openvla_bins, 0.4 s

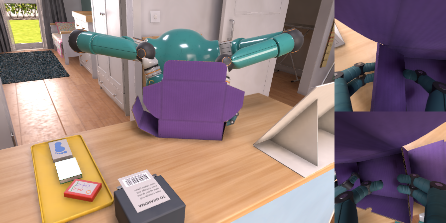R 6 6 931, 35 92 18, -91 30 28, 26, tips 0 -22 129, 12 21 131, -12 21 131. L 179 51 918, -15 98 -11, -99 -16 -2, 48, tips 0 33 129, 12 -32 131, -12 -32 131. Base. Camera 1269, 3 -91 -42

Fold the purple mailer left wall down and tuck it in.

128 128 128 128 128 128 63 128 128 128 128 128 128 128 128 128 129 130 127 121 129 125 93 128 126 129 128 128 128 128 128 128 128 128 128
